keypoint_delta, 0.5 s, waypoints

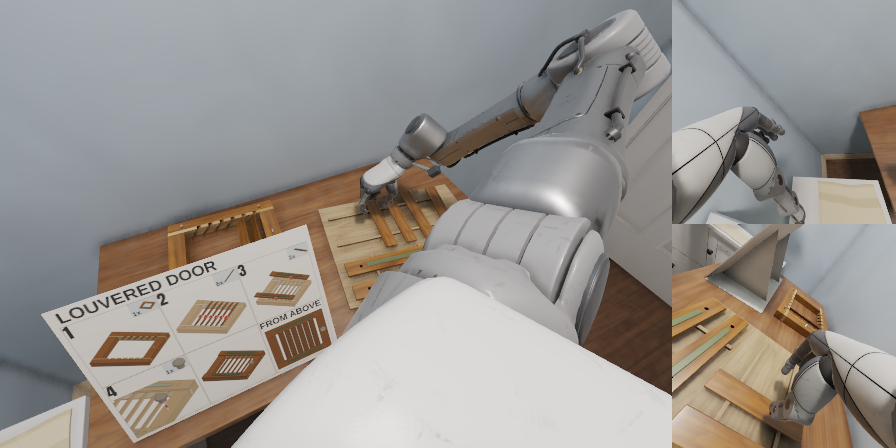R 111 609 571, 2 100 0, -96 2 -27, 28, tips 14 20 134, 17 82 136, 6 47 80, -11 43 71. L -607 112 -12, 0 100 0, 81 0 -59, 104, tips 9 10 133, 25 -112 135, 6 -113 135, -11 -113 131. Base. Head -54 50. Camera 691, 0 77 64, 100 0 0

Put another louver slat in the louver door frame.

R525529506486503497495499499t500500500i500499500m500500500r500500499 L499500500500501500500501500 B500500500 E501500
